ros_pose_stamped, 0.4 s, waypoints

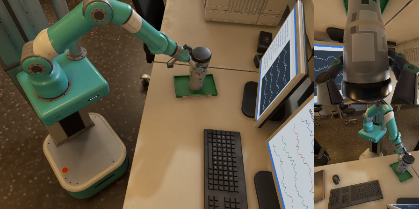R 316 566 181, 33 72 -61, -91 41 0, 79, tips 0 -49 122, 10 45 123, -10 44 124. Camera 837 -51 948, -47 35 -81, 60 80 0
pose: {position: {x: 0.3160, y: 0.5663, z: 0.1812}, orientation: {x: -0.486, y: 0.752, z: 0.240, w: 0.374}}
gripper: {position: 0.0794}
thumb: {thumb_x: 0.0000, thumb_y: -0.0493, thumb_z: 0.1223}
index: {index_x: 0.0097, index_y: 0.0448, index_z: 0.1230}
middle: {middle_x: -0.0097, middle_y: 0.0442, middle_z: 0.1236}

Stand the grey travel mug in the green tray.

pose: {position: {x: 0.3037, y: 0.5395, z: 0.2035}, orientation: {x: -0.486, y: 0.752, z: 0.240, w: 0.374}}
gripper: {position: 0.1059}
thumb: {thumb_x: 0.0000, thumb_y: -0.0646, thumb_z: 0.1219}
index: {index_x: 0.0097, index_y: 0.0593, index_z: 0.1241}
middle: {middle_x: -0.0097, middle_y: 0.0598, middle_z: 0.1237}
